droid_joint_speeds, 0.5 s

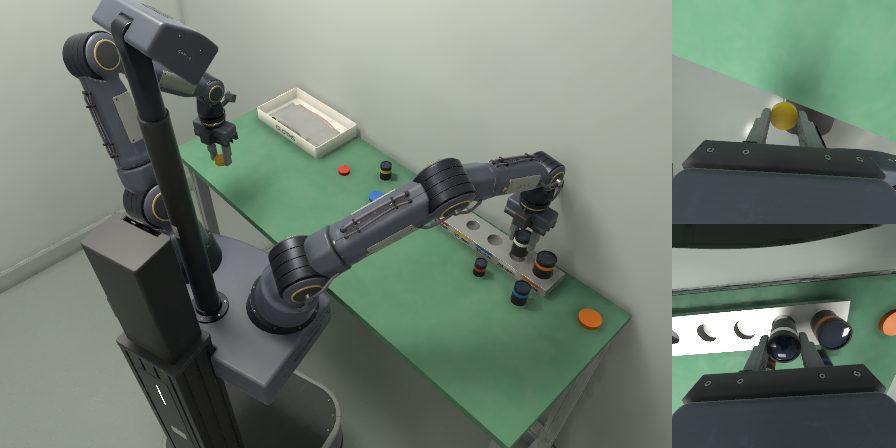R joints 39 43 10 57 -26 71 -8, 506 -552 937, 0 0 -100, -30 -95 0, 41. L joints -10 8 -13 122 -24 52 13, 349 256 981, 0 1 -100, 0 -100 -1, 38. Torso joints 530. Base. Camera -550 -680 2002, 59 37 -72, 52 -86 -2

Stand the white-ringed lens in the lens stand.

[0.01, 0.03, -0.01, 0.02, 0.00, -0.05, 0.00, 0.71, 0.00, 0.00, 0.00, 0.00, 0.00, 0.00, 0.00, 0.74, 0.000, 0.000, 0.000, 0.000]
